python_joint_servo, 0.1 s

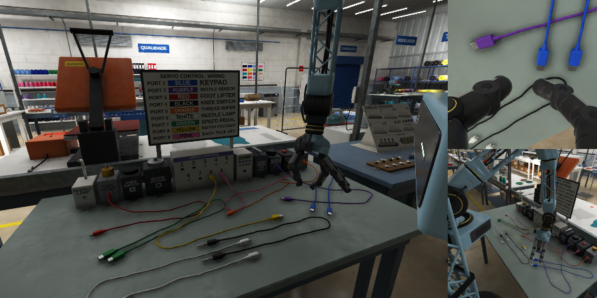R joints 39 50 -7 123 -141 -18 -94, 418 -318 102, -1 16 -99, -98 -22 -2, 23, tips 0 -24 176, 30 125 157, 0 22 178, -30 125 157. Torso joints 713. Camera 196 412 451, 61 -73 -30, -77 -64 -1
arm.servo_j([0.680, 0.865, -0.117, 2.148, -2.468, -0.314, -1.642])
arm.gripper.move(0.023)
arm.move_thumb(0.000, -0.024, 0.176)
arm.move_index(0.030, 0.125, 0.157)
arm.move_middle(0.000, 0.022, 0.178)
arm.move_ring(-0.030, 0.125, 0.157)
torso.move(0.713)

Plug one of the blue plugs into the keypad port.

arm.servo_j([0.705, 0.923, -0.122, 2.131, -2.449, -0.274, -1.779])
arm.move_index(0.030, 0.125, 0.156)
arm.move_ring(-0.030, 0.125, 0.156)
